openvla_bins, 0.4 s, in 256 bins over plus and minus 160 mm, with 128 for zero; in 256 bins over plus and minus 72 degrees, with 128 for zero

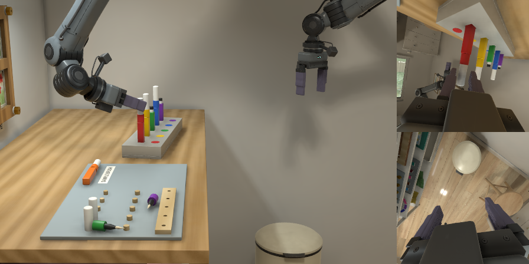R 366 -138 1753, -1 97 25, 77 -15 62, 94. L -168 -76 1485, 73 25 64, -60 -20 77, 30. Base. Camera 437, 0 -97 -25

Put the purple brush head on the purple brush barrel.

128 128 128 128 128 128 255 129 98 119 127 128 128 69 128 128 128
